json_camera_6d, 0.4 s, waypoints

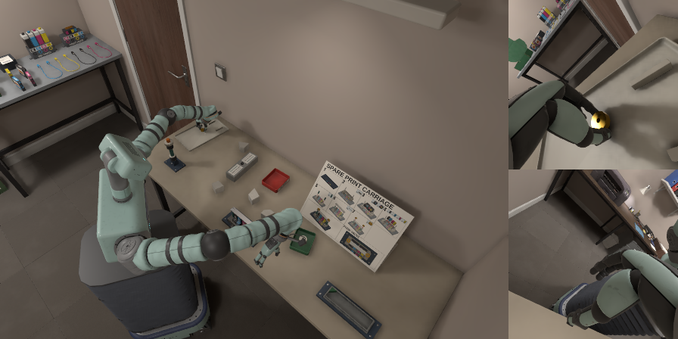R 55 339 1220, 1 67 75, -84 42 -36, 63, tips 13 2 105, 18 77 106, 3 77 105. L -315 -245 1971, 1 67 74, 83 40 -37, 14, tips 13 -21 105, 12 -58 106, 6 -37 62. Base. Camera 1314, -1 -67 -74
{"right": {"position": [0.055, 0.339, 1.220], "rotation": [0.550, 0.619, -0.561, -0.835, 0.417, -0.359], "gripper": 0.063, "thumb": [0.013, 0.002, 0.105], "index": [0.018, 0.077, 0.106], "middle": [0.003, 0.077, 0.105]}, "left": {"position": [-0.315, -0.245, 1.971], "rotation": [0.551, -0.623, 0.555, 0.835, 0.404, -0.375], "gripper": 0.014, "thumb": [0.013, -0.021, 0.105], "index": [0.012, -0.058, 0.106], "middle": [0.006, -0.037, 0.062]}, "base": [0.000, 0.000, 0.000]}

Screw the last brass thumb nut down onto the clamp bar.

{"right": {"position": [0.054, 0.339, 1.220], "rotation": [0.550, 0.619, -0.561, -0.835, 0.417, -0.359], "gripper": 0.063, "thumb": [0.013, 0.001, 0.105], "index": [0.018, 0.077, 0.105], "middle": [0.003, 0.077, 0.105]}, "left": {"position": [-0.315, -0.245, 1.970], "rotation": [0.551, -0.623, 0.555, 0.835, 0.404, -0.375], "gripper": 0.000, "thumb": [0.014, -0.033, 0.102], "index": [0.014, -0.046, 0.102], "middle": [0.006, -0.037, 0.059]}, "base": [0.000, 0.000, 0.000]}
